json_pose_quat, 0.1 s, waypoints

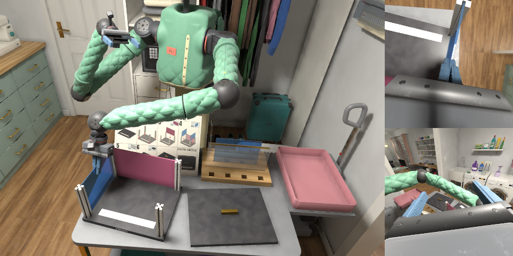R 575 -65 1402, 55 84 -7, 83 -52 20, 110. L 915 -24 989, 39 5 -92, 13 -99 0, 4. Base. Camera 1466 571 1767, -76 -27 -59, -37 93 5
{"right": {"position": [0.575, -0.065, 1.402], "rotation": [0.261, -0.604, -0.412, -0.630], "gripper": 0.110}, "left": {"position": [0.915, -0.024, 0.989], "rotation": [0.015, -0.978, -0.065, -0.199], "gripper": 0.004}, "base": [0.000, 0.000, 0.000]}

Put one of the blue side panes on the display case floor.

{"right": {"position": [0.576, -0.065, 1.402], "rotation": [0.261, -0.604, -0.413, -0.630]}, "left": {"position": [0.915, -0.024, 0.988], "rotation": [0.015, -0.977, -0.070, -0.199], "gripper": 0.026}}
